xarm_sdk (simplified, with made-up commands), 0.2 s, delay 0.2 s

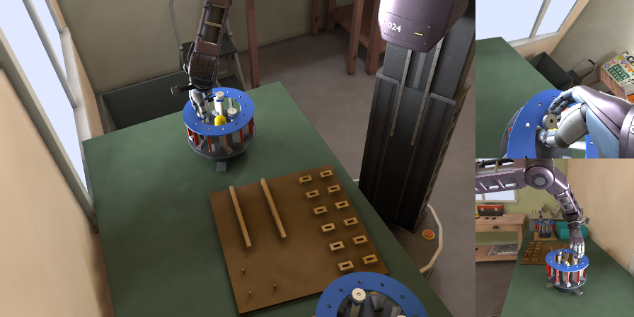R 485 -391 1037, 7 12 -99, -49 -86 -14, 38, tips 13 14 105, 20 65 106, 5 65 105, -9 34 50, -19 34 45. Base. Camera 1107 347 1853, -48 -48 -73, -63 77 -9
arm.set_servo_cartesian([484.5, -391.2, 1036.8, -172.0, 0.0, -29.4])
arm.set_gripper_position(405)
arm.move_thumb(12.7, 13.6, 104.8)
arm.move_index(20.1, 64.5, 105.5)
arm.move_middle(4.9, 64.8, 104.8)
arm.move_ring(-8.5, 34.4, 49.6)
arm.move_little(-18.6, 33.9, 44.8)
base.move(0.0, 0.0, 0.0)

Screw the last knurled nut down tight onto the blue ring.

arm.set_servo_cartesian([485.5, -391.7, 1041.9, -171.8, 0.2, 22.7])
arm.set_gripper_position(410)
arm.move_thumb(12.7, 13.5, 104.8)
arm.move_index(20.1, 64.6, 105.6)
arm.move_middle(4.9, 64.9, 105.3)
arm.move_ring(-8.6, 33.7, 54.7)
arm.move_little(-17.6, 33.1, 48.6)
base.move(-0.1, 0.0, 0.0)
